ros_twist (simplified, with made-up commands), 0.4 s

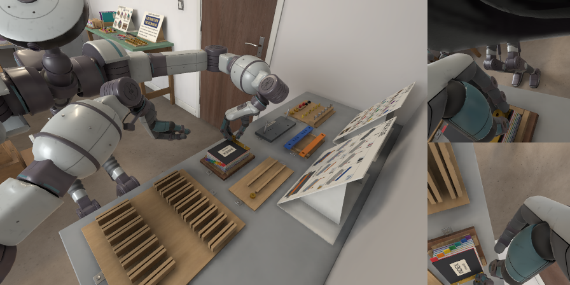R 496 216 143, 59 74 -33, -56 7 -83, 4, tips 21 41 153, 24 76 154, 9 54 93. L 588 421 75, 1 -1 -100, 76 65 0, 9, tips 22 -41 153, 34 -67 154, 9 -73 154. Base. Camera 948 -196 584, -47 63 -62, 77 64 6

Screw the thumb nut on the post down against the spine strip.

right_twist: {linear: {x: 0.000, y: 0.000, z: 0.000}, angular: {x: 0.00, y: 0.00, z: 0.00}}
right_gripper: {position: 0.004}
right_thumb: {thumb_x: 0.000, thumb_y: 0.000, thumb_z: 0.000}
right_index: {index_x: 0.000, index_y: 0.000, index_z: 0.000}
right_middle: {middle_x: 0.000, middle_y: 0.000, middle_z: 0.000}
left_twist: {linear: {x: -0.001, y: 0.000, z: 0.000}, angular: {x: 0.01, y: 0.00, z: -0.39}}
left_gripper: {position: 0.000}
left_thumb: {thumb_x: 0.000, thumb_y: 0.000, thumb_z: 0.000}
left_index: {index_x: 0.000, index_y: 0.000, index_z: 0.000}
left_middle: {middle_x: 0.000, middle_y: 0.000, middle_z: 0.000}
cmd_vel: {linear: {x: 0.000, y: 0.000}, angular: {z: 0.000}}
